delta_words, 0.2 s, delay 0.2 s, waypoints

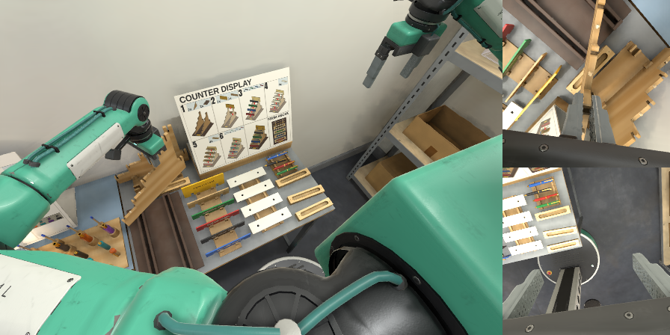R 352 325 493, 0 100 0, 92 0 39, 110. L -268 582 397, -2 100 -1, -85 -1 53, 9. Base. Camera 1580, 4 83 55, 100 -5 0

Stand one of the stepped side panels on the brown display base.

R right 1 away 1 tipaway 0 L right 20 down 10 near 70 tipnear 1 ccw 37 close 9 B500500500
